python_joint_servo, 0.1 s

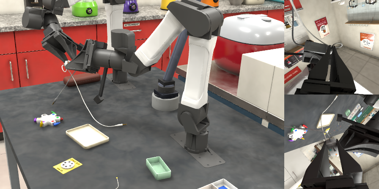R joints 14 2 105 58 34 -26, 311 -102 1016, -6 84 -54, -73 33 60, 22. L joints 60 -3 145 -52 105 -26, 336 -46 1024, 71 -70 0, 63 64 44, 7. Camera 598 1056 1392, -40 -83 -38, -91 42 2
right.servo_j([0.249, 0.034, 1.831, 1.008, 0.594, -0.459])
right.gripper.move(0.022)
left.servo_j([1.040, -0.052, 2.525, -0.903, 1.834, -0.453])
left.gripper.move(0.007)

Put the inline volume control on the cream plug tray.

right.servo_j([0.249, 0.034, 1.831, 1.015, 0.597, -0.459])
right.gripper.move(0.012)
left.servo_j([1.045, -0.052, 2.525, -0.903, 1.846, -0.454])
left.gripper.move(0.000)
